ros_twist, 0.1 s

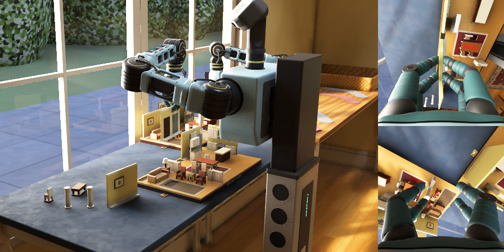R 401 -362 200, 0 0 -100, -50 86 0, 57, tips 19 -36 131, 19 37 131, -19 36 131, -19 -36 131. L 390 -18 238, 0 1 -100, -99 -11 0, 1, tips 19 8 130, 19 -9 131, -19 -9 131, -19 8 131. Base. Camera -652 1514 671, 52 -81 -27, -84 -54 1

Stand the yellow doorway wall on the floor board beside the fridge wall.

right_twist: {linear: {x: 0.000, y: 0.000, z: 0.000}, angular: {x: 0.00, y: 0.00, z: 0.00}}
right_gripper: {position: 0.057}
right_thumb: {thumb_x: 0.000, thumb_y: 0.000, thumb_z: 0.000}
right_index: {index_x: 0.000, index_y: 0.000, index_z: 0.000}
right_middle: {middle_x: 0.000, middle_y: 0.000, middle_z: 0.000}
right_ring: {ring_x: 0.000, ring_y: 0.000, ring_z: 0.000}
left_twist: {linear: {x: 0.004, y: 0.003, z: -0.180}, angular: {x: 0.00, y: 0.00, z: 0.00}}
left_gripper: {position: 0.000}
left_thumb: {thumb_x: 0.000, thumb_y: 0.000, thumb_z: 0.000}
left_index: {index_x: 0.000, index_y: 0.000, index_z: 0.000}
left_middle: {middle_x: 0.000, middle_y: 0.000, middle_z: 0.000}
left_ring: {ring_x: 0.000, ring_y: 0.000, ring_z: 0.000}
cmd_vel: {linear: {x: 0.000, y: 0.000}, angular: {z: 0.00}}
